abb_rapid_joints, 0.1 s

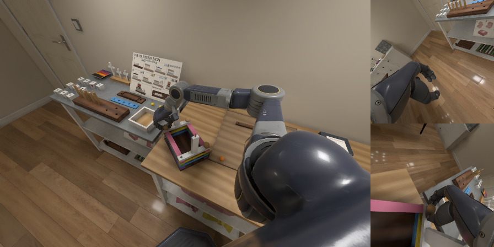R joints 52 84 -96 80 94 -55 -34, 557 -234 121, 2 -19 -98, 54 83 -15, 21, tips 14 28 124, 24 63 125, 7 67 125, -10 40 59, -21 40 53. L joints 87 56 -49 118 58 -102 13, 386 410 251, 0 0 -100, -99 -17 0, 32, tips 15 -23 124, 23 -70 125, 7 -70 125, -10 -40 66, -22 -39 59. Torso joints 608. Base. Head -34 46. Camera 100 -45 650, 57 -39 -72, -56 -83 0
T_ROB_R: MoveAbsJ [51.8,83.9,-96.1,79.9,94.4,-55.3,-34.3], vmax, fine, tool0;
T_ROB_R: g_MoveTo 21.4;
T_ROB_R: Set_thumb [14.4,28.3,124.3];
T_ROB_R: Set_index [24.0,62.8,125.2];
T_ROB_R: Set_middle [6.6,66.5,125.5];
T_ROB_R: Set_ring [-10.0,40.4,58.6];
T_ROB_R: Set_little [-21.1,39.8,53.2];
T_ROB_L: MoveAbsJ [87.1,56.3,-49.0,117.8,58.2,-101.9,12.5], vmax, fine, tool0;
T_ROB_L: g_MoveTo 31.7;
T_ROB_L: Set_thumb [15.1,-23.5,124.5];
T_ROB_L: Set_index [23.3,-69.8,125.0];
T_ROB_L: Set_middle [6.5,-70.4,125.1];
T_ROB_L: Set_ring [-9.8,-40.1,65.8];
T_ROB_L: Set_little [-21.7,-39.1,59.2];
Set_torso [608.1];
Set_base [0.0,0.0,0.0];
Set_head [-34.4,46.1];

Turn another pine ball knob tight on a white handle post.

T_ROB_R: MoveAbsJ [51.9,87.3,-100.3,86.3,80.9,-51.1,-1.3], vmax, fine, tool0;
T_ROB_R: g_MoveTo 6.8;
T_ROB_R: Set_thumb [15.7,39.2,121.3];
T_ROB_R: Set_index [23.0,57.5,123.6];
T_ROB_R: Set_middle [6.3,58.8,122.6];
T_ROB_R: Set_ring [-9.6,41.5,56.5];
T_ROB_R: Set_little [-21.0,40.6,52.0];
T_ROB_L: MoveAbsJ [87.2,56.3,-49.0,117.8,58.2,-101.9,12.5], vmax, fine, tool0;
T_ROB_L: g_MoveTo 32.2;
T_ROB_L: Set_thumb [15.2,-23.2,124.3];
T_ROB_L: Set_index [23.3,-69.9,125.0];
T_ROB_L: Set_middle [6.5,-70.7,125.2];
T_ROB_L: Set_ring [-9.9,-40.1,65.8];
T_ROB_L: Set_little [-21.0,-38.9,58.4];
